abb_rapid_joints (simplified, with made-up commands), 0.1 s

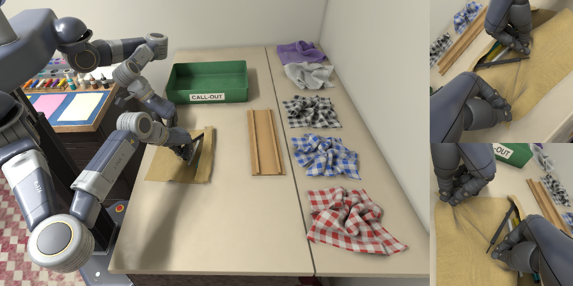R joints 44 75 -89 116 61 -64 27, 419 -42 16, 0 0 -100, 68 74 0, 0, tips 13 52 123, 21 47 125, 4 52 126, -13 47 122, -27 49 109. L joints 40 76 -93 133 44 -89 75, 358 75 16, -4 1 -100, -96 26 4, 0, tips 17 -42 126, 22 -54 127, 8 -48 125, -13 -47 122, -28 -49 109. Torso joints 561. Base. Camera 602 -637 641, -7 71 -70, 100 4 -7
T_ROB_R: MoveAbsJ [43.5,74.8,-88.5,116.1,61.1,-63.9,26.6], v10, fine, tool0;
T_ROB_R: g_MoveTo 0.0;
T_ROB_R: Set_thumb [12.7,51.6,122.6];
T_ROB_R: Set_index [21.2,46.9,124.5];
T_ROB_R: Set_middle [4.4,52.0,126.5];
T_ROB_R: Set_ring [-12.5,47.2,121.9];
T_ROB_R: Set_little [-27.3,49.3,108.9];
T_ROB_L: MoveAbsJ [40.3,75.7,-92.8,132.8,43.7,-88.7,74.8], v10, fine, tool0;
T_ROB_L: g_MoveTo 0.0;
T_ROB_L: Set_thumb [17.4,-41.7,125.9];
T_ROB_L: Set_index [22.2,-53.8,126.7];
T_ROB_L: Set_middle [7.5,-48.2,124.8];
T_ROB_L: Set_ring [-12.8,-47.0,121.7];
T_ROB_L: Set_little [-27.8,-49.3,109.5];
Set_torso [560.8];
Set_base [0.0,0.0,0.0];

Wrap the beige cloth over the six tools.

T_ROB_R: MoveAbsJ [42.9,74.5,-88.2,115.0,57.7,-66.3,32.4], v100, fine, tool0;
T_ROB_R: Set_thumb [20.0,84.2,103.2];
T_ROB_R: Set_index [18.6,27.2,114.3];
T_ROB_R: Set_middle [5.2,37.3,119.1];
T_ROB_R: Set_ring [-12.5,47.0,121.9];
T_ROB_R: Set_little [-27.2,49.1,108.9];
T_ROB_L: MoveAbsJ [40.4,75.5,-93.3,132.5,43.6,-88.5,74.6], v30, fine, tool0;
T_ROB_L: Set_thumb [20.9,-86.2,102.0];
T_ROB_L: Set_index [18.5,-26.2,113.5];
T_ROB_L: Set_middle [4.6,-37.7,119.1];
T_ROB_L: Set_ring [-12.8,-46.9,121.7];
T_ROB_L: Set_little [-27.7,-49.2,109.5];
Set_base [-0.2,-0.2,0.0];
